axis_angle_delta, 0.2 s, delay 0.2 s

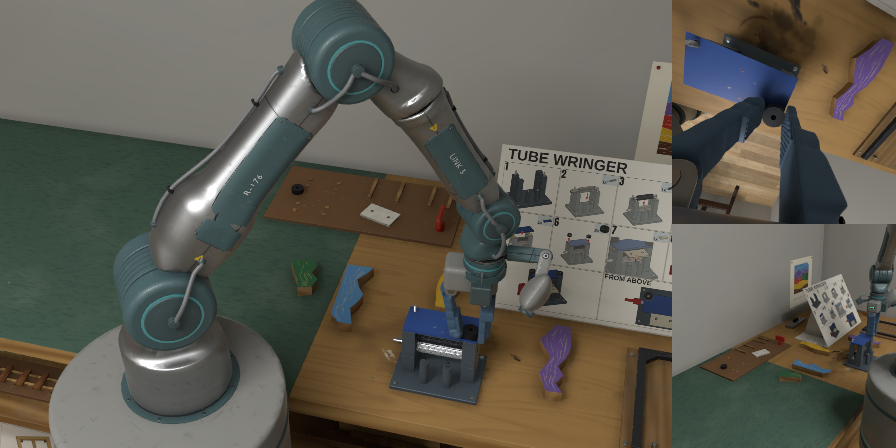R 403 -312 125, 1 0 -100, 34 -94 0, 25. Base. Camera -662 -733 1238, 66 43 -62, 52 -85 -3

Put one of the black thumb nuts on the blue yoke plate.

position: -0.9 0.2 0.0; rotation: 0.01 0.01 -1.00 47.4; gripper: 1.4
base: 0.0 0.0 0.0
